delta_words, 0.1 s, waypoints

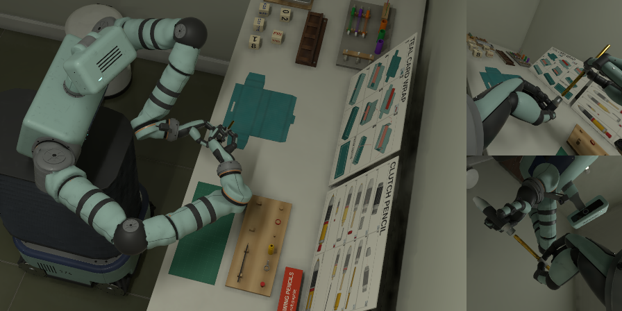R 22 1560 1078, 40 -1 92, -87 -33 37, 0, tips 15 30 90, 16 47 91, 6 38 54. L -12 1657 1089, 75 26 -61, -63 0 -77, 10, tips 12 -27 105, 18 -50 105, 4 -49 105. Base. Camera 1777, 2 84 54, 100 -2 0

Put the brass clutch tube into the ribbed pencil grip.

R right 1 down 1 near 1 tipaway 0 open 1t500503499i501497498m500499501 L right 0 tipnear 1 ccw 1 close 10t501479492i499511496m500510496 B500500500
